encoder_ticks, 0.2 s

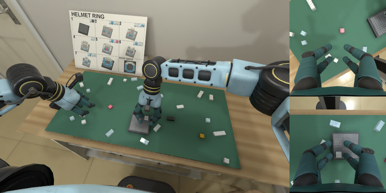R joints 90 6 -105 80 114 -79 -20, 375 50 860, -36 5 -93, 2 100 5, 27, tips 19 -22 131, 19 22 131, -19 22 131, -19 -22 131. L joints -41 71 37 141 -105 76 -84, 367 296 909, 32 -20 -93, -53 -85 0, 27, tips 19 22 131, 19 -21 131, -19 -21 131, -19 21 131. Torso joints 663. Base. Head 10 53. Camera 125 15 1354, 59 10 -80, 17 -98 0
3069,2118,853,2964,3345,1150,1819,27,19,-22,131,19,22,131,-19,22,131,-19,-22,131,1579,2851,2473,3649,848,2910,1088,27,19,22,131,19,-21,131,-19,-21,131,-19,21,131,663,0,0,2048,2162,2656

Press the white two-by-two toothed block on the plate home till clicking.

3076,2135,847,2978,3342,1129,1818,27,19,-22,131,19,22,131,-19,22,131,-19,-22,131,1579,2852,2473,3649,848,2910,1089,27,19,22,131,19,-22,131,-19,-22,131,-19,22,131,663,0,0,2048,2163,2655
